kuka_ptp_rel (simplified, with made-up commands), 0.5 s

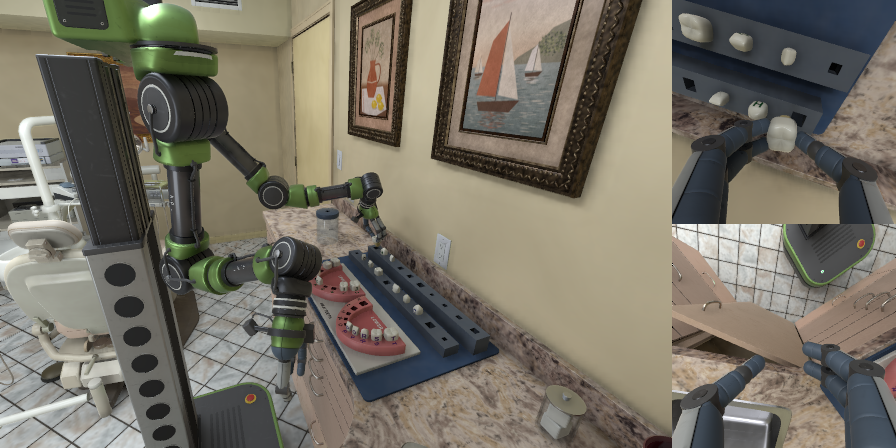R joints 52 -17 133 -36 -96 -123, 204 -478 131, 0 0 -100, 49 87 0, 41, tips 0 -29 146, 12 28 146, -12 28 147. L joints -17 34 65 -34 -99 -62, 700 85 117, 30 -13 -94, -15 97 -18, 24, tips 0 19 144, 12 -22 146, -12 -22 146. Torso joints 721. Base. Camera 108 -921 634, 35 86 -37, 93 -38 1

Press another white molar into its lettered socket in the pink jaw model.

R: PTP_REL {A1 -0.15, A2 0.07, A3 -0.09, A4 -0.09, A5 -0.08, A6 0.10}
L: PTP_REL {A1 -6.58, A2 -11.66, A3 16.92, A4 12.73, A5 -1.77, A6 42.99}
L: GRIP(9.3)
